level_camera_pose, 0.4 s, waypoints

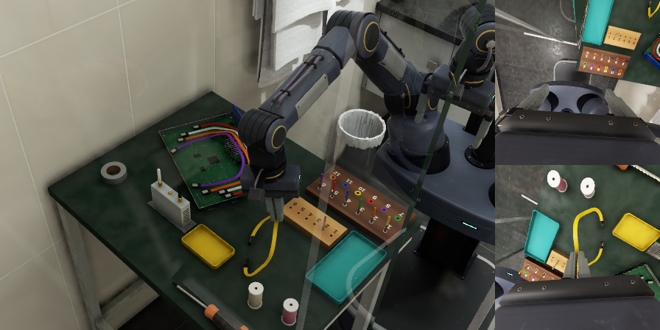R 93 907 793, 19 98 -3, -97 19 18, 3. L 423 737 878, 0 100 0, -80 0 60, 110. Camera 1047, 2 70 72, 100 -4 0
R523727448519598497403519518003 L606684470500600500420500560110

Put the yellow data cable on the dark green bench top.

R537744446518598498402518510000
